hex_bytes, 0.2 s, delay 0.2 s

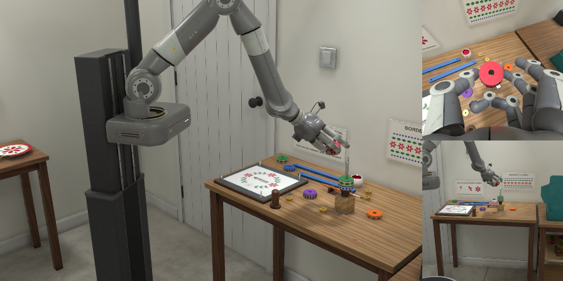R 426 589 1600, 74 65 18, 24 0 -97, 47, tips 0 -39 175, 30 55 178, 0 31 179, -30 -25 119. Base. Camera 853, -1 33 94, 100 3 0

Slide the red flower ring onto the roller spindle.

88D88A8DD800800800C8F800800800800800800800800800800800800800800800
